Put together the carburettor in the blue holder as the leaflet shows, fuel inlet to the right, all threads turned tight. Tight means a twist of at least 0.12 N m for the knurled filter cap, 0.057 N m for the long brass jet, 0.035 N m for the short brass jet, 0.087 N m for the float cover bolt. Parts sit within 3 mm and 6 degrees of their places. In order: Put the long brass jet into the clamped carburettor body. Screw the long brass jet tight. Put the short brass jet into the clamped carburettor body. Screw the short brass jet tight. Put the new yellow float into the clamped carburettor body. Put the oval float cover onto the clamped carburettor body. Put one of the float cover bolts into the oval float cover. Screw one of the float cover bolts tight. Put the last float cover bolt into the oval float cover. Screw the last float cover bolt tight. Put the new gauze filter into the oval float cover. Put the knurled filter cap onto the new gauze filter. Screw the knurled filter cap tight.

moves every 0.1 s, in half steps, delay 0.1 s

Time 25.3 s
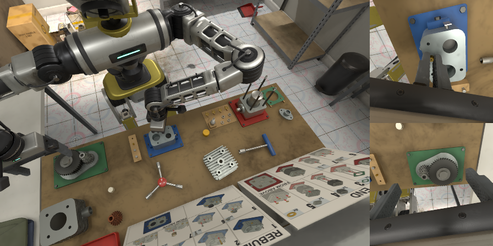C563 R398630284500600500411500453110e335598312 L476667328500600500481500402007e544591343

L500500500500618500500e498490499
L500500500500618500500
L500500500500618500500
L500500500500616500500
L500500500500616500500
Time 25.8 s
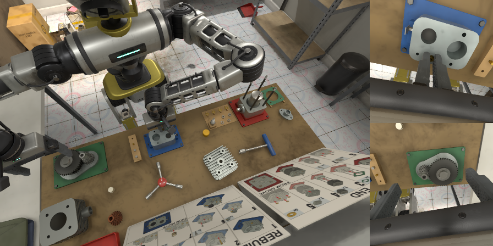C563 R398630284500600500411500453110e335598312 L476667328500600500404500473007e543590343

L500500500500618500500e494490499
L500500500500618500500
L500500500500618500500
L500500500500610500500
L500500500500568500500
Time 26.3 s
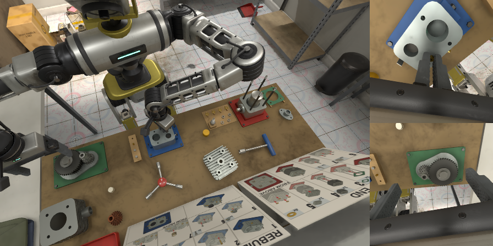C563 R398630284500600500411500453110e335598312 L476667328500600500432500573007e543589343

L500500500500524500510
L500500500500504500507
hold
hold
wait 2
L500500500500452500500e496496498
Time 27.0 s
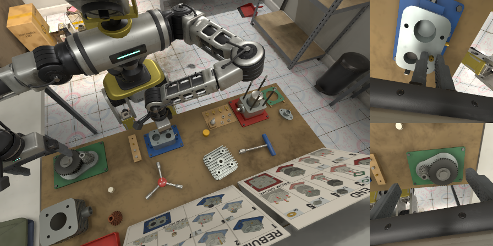C563 R398630284500600500411500453110e335598312 L476667328500600500457500590014e543589343

L500502500500406500500
L501502498500390500500
L500500500500388500500e500504500
L500498500500386500500
L499500502500386500500
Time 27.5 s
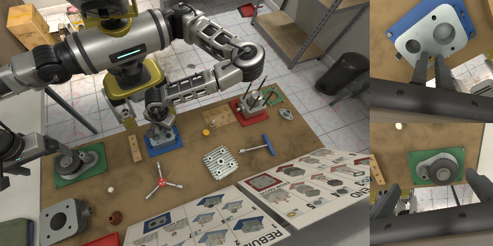C563 R398630284500600500412500453110e335598312 L476667328500600500403500526014e543589343

L500500500500388500500
L500500500500388500500e500502500
L500500500500386500500
L500500500500388500500
L500500500500388500500
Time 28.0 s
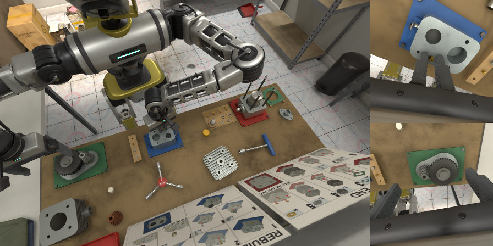C563 R398630284500600500411500453110e335598312 L476667328500600500423500436014e544591343

L500500500501386498500e496502498
L500500500500386500500
L498500499500388500500
L500500500500388500500
L500502500500388500500
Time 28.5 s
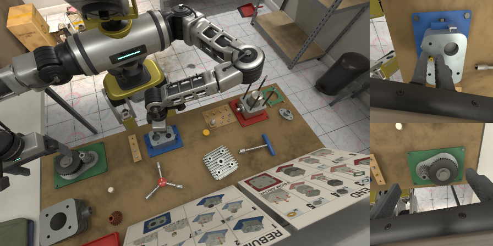C563 R398630284500600500411500453110e335598312 L476667328500600500517500402014e544592344

L500500500500388500500e498502499
L500500500500388500500
L500500500500386500500
L500502500500394500486
L500500500500434500500
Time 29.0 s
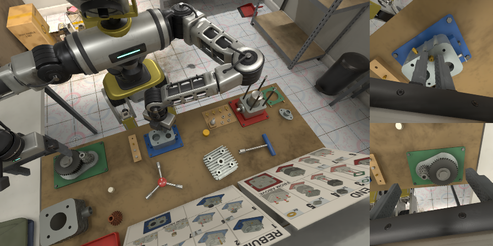C563 R398630284500600500411500453110e335598312 L476667328500600500594500467014e544595344

L500500500500476500500
hold
L500500500500508500500
L500500500500546500500
L500500500500584500500e496486498
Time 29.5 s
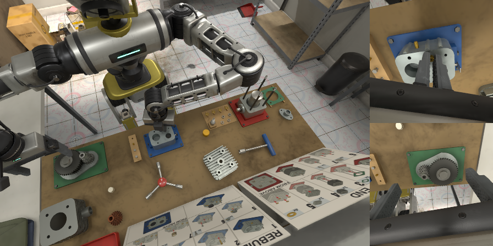C563 R398630284500600500411500453110e335598312 L476667328500600500600500494007e545596344

L500500500500604500500
L500500500500606500500
L500500500500606500500
L500500500500608500500
L500500500500608500500e496486498
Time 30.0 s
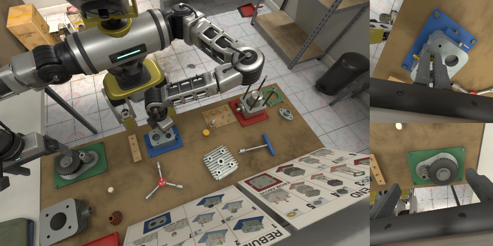C563 R398630284500600500411500453110e335598312 L476667328500600500557500418007e544594344

L500500500500606500500
L500500500500606500500
L500500500500608500500
L501500498500608500500
L501500498500606500500
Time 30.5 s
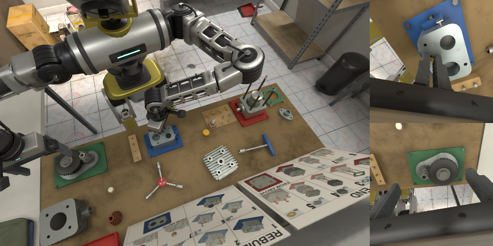C563 R398630284500600500411500453110e335598312 L476667328500600500452500412007e543592343

L501500498500606500500e498488499
L501500498500608500500
L501500498500606500500
L501500498500600500500
L501500498500564500500
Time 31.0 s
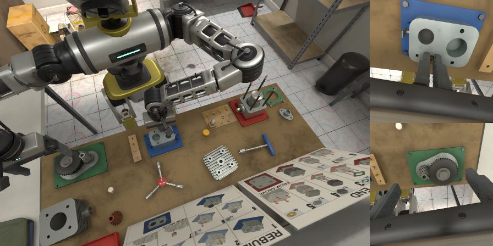C563 R398630284500600500411500453110e335598312 L476667328500600500401500483007e543590343

L500500500500524500510
L500500500500504500506
hold
hold
hold
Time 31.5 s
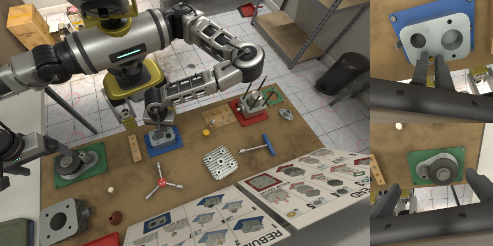C563 R398630284500600500411500453110e335598312 L476667328500600500401500511013e543590343

hold
L496480498500480500500
L488462496500456500504e494474499
L472472489498428499500e476482485
L453490482498408499500e459496471
L443500479500398500500e450500466
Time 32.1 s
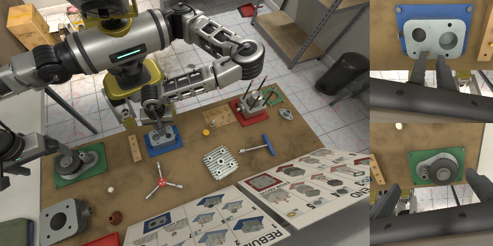C563 R398630284500600500411500453110e335598312 L473662327500600500402500480017e541587342

L442500478500394500500
L442500478500394500500
L442502480500394500500
L443500479499394502500e446502478
L443500479497396501500e442496480
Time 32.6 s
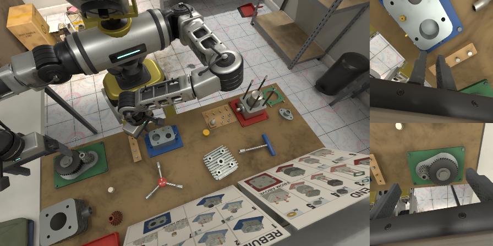C563 R398630284500600500411500453110e335598312 L458662321501600501462501408017e526588333

L445502480500396500500e448500483
L451510481500394500500e448504486
L468526487500396500500
L485542494499406502500
L496544498499440502500
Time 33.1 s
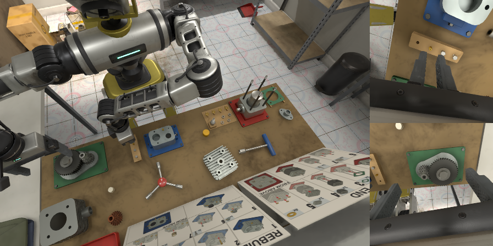C563 R398630284500600500411500453110e335598312 L445665316500600501555500417017e512589329

L500536500500474500500
L500520500
L500506500
hold
hold
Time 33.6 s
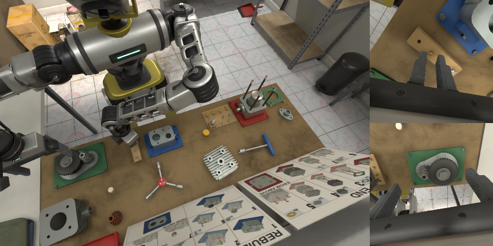C563 R398630284500600500411500453110e335598312 L444673316500600501576500436017e511593328

L500510500
L500520500
L500522500
L500518500
L500510500498500499500
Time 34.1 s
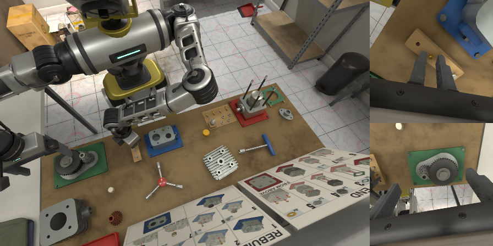C563 R398630284500600500411500453110e335598312 L444676316500600501576500435017e510595328

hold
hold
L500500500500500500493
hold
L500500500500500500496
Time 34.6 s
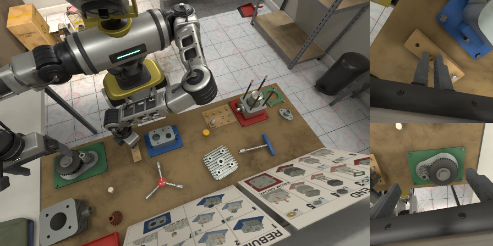C563 R398630284500600500411500453110e335598312 L444677316500600500576500436010e510596328

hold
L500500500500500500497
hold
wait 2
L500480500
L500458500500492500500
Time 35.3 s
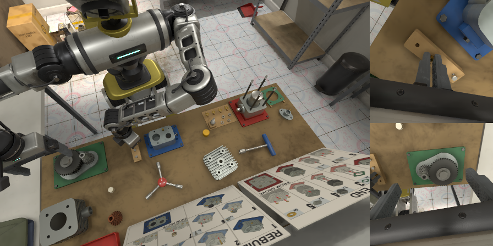C563 R398630284500600500411500453110e335598312 L444677316500600500576500436006e510596328

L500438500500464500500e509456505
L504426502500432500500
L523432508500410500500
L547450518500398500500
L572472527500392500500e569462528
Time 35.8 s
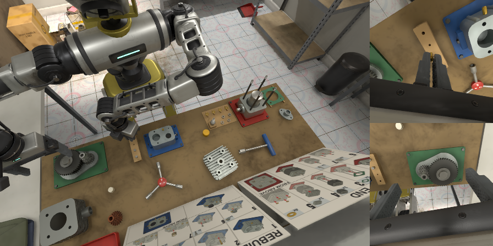C563 R398630284500600500411500453110e335598312 L446661317500600500597500475006e514586330

L589492532500392500500e580466536
L597500536500392500500e587474545
L598502537502392501500e585478553
L592500536502398501500
L581502532501410498500
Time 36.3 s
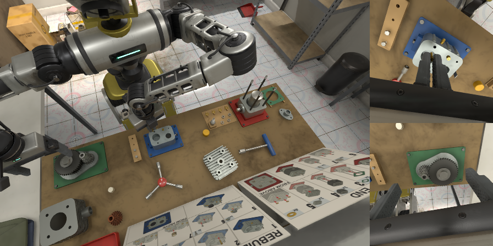C563 R398630284500600500411500453110e335598312 L469658325500600500573501569006e535577341

L555512520501440498500
L527522510501470498500
L508516502500488500500
hold
L500500500
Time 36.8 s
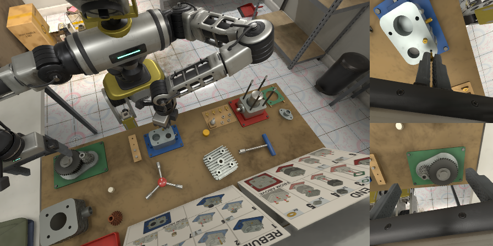C563 R398630284500600500411500453110e335598312 L482661330500600500532500595006e546577349

hold
hold
L500506500
L500512500
L500514500
L500510500
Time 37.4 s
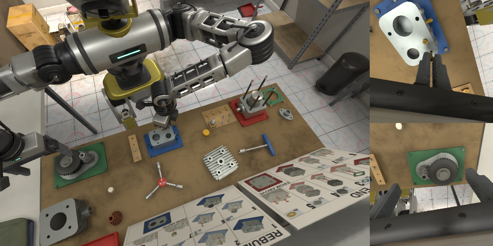C563 R398630284500600500411500453110e335598312 L482663330500600500532500595006e546578348

L500506500
hold
hold
hold
L500506500
L500512500
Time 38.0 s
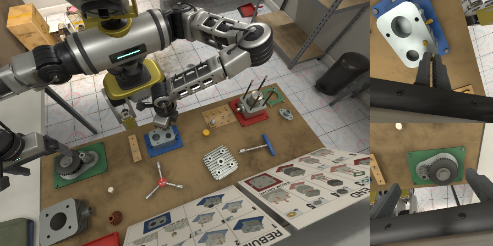C563 R398630284500600500411500453110e335598312 L482664330500600500532500595006e545579348

L500514500
L500514500500508500500
L500508500501546498500
L500502500501588498500e497496496
L500502500500608500500
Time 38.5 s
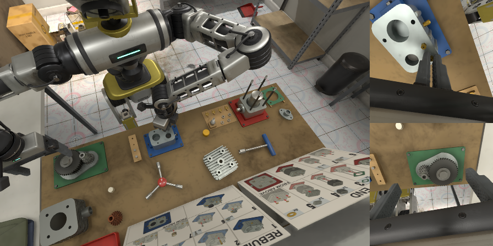C563 R398630284500600500411500453110e335598312 L482666330500600500546500589006e545581347

L500502500500612500500
L500502500500612500500e500500500
L500502500500612500500
L500502500500614500500e496496500
L500502500500614500500
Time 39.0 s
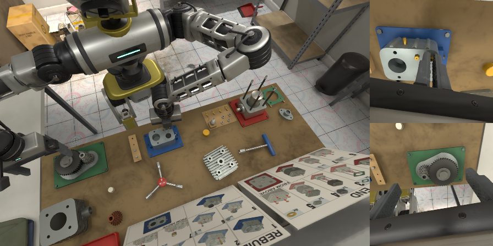C563 R398630284500600500411500453110e335598312 L482667330500600500600500507006e545580347

L498502499500612500500
L498502499502612501500e501502498
L498502499502612501500
L498502499500612500500
L498502499500612500500e498498499
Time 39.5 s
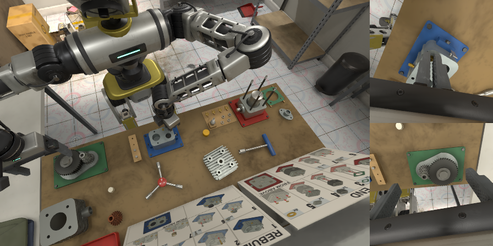C563 R398630284500600500411500453110e335598312 L482667330500600500555500416006e545580347

L498502499500612500500
L498502499500612500500
L498502499499612502500e500498500
L498502499499612502500
L498502499500614500500
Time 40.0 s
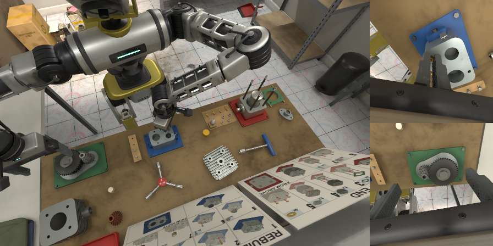C563 R398630284500600500411500453110e335598312 L482667330500600500455500411006e545580347

L499502502500614500500
L499502502500612500500e500500500
L499502502502612501500
L499502502502612501500e500500500
L500502500500612500500
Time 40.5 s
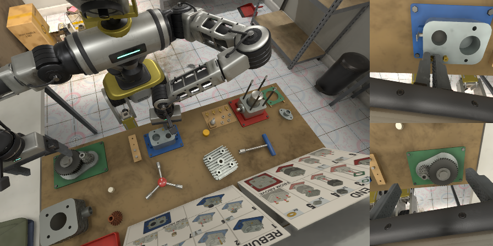C563 R398630284500600500411500453110e335598312 L482667330500600500400500495006e545580347

L500502500500612500500
L500502500500612500500e498498499
L500502500500604500500
L500502500500566500500
L500502500502524501510
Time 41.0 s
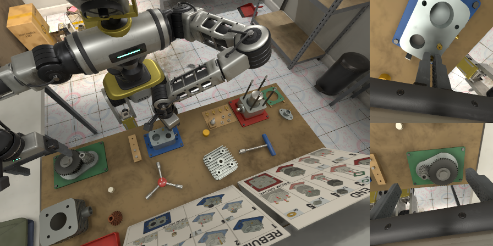C563 R398630284500600500411500453110e335598312 L482667330500600500444500583006e544580346

L500502500500504500507
hold
hold
hold
hold
L500500500500452500500
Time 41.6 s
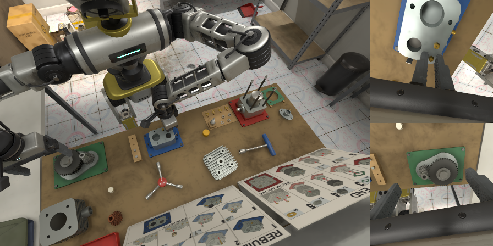C563 R398630284500600500411500453110e335598312 L482667330500600500453500588013e544580346

L500500500500402500500e500498500
L500500500500384500500
L500500500500384500500e500498500
L500500500500384500500
L500500500500384500500e502500501
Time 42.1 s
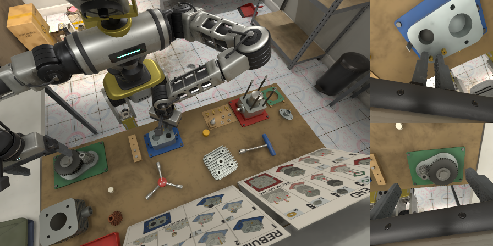C563 R398630284500600500411500453110e335598312 L482667330500600500402500519013e545580346

L500500500500382500500
L500500500500382500500e496496500
L500500500500384500500
L500500500500384500500
L500500500500384500500
